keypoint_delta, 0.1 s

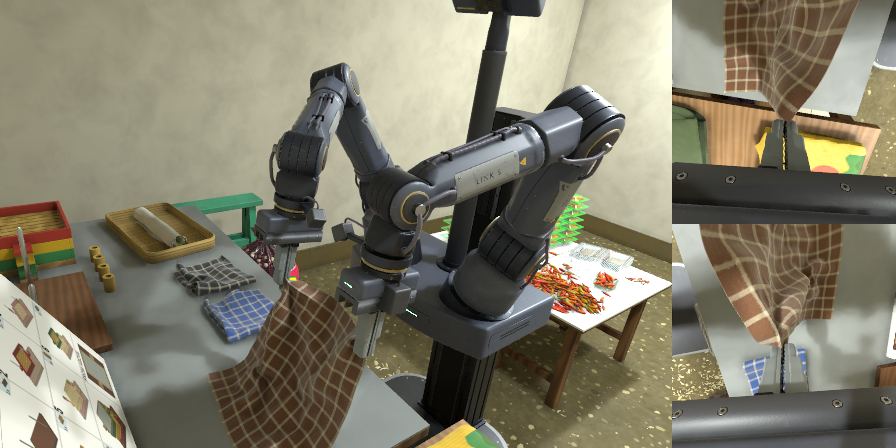R -66 422 741, -11 99 -7, -83 -14 -54, 2. L 72 421 554, -11 99 -8, 79 14 59, 2. Base. Camera 1390, 3 39 92, 100 -7 0

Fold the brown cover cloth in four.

R513471523496500497504501502 L519472515497499497504501503 B500500500
